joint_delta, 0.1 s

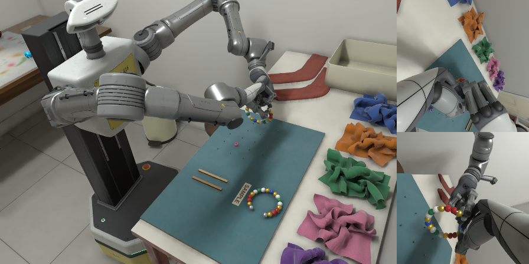R joints 113 39 -117 97 -40 -11 122, 650 133 119, 60 25 -76, -1 95 31, 4, tips 17 36 122, 19 65 124, 7 47 80, -11 43 71. L joints 92 83 -94 125 117 -17 115, 604 138 138, 1 -100 -7, -58 -6 81, 1, tips 17 -38 134, 17 -63 135, 7 -49 68, -11 -47 60. Torso joints 512. Camera 888 -717 786, -41 64 -65, 89 45 -11

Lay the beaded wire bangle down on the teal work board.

R492505510498493508497496t501504500i501495500m500500500r500501500 L500501500500500500499499t507485495i503517493m500500500r500500500
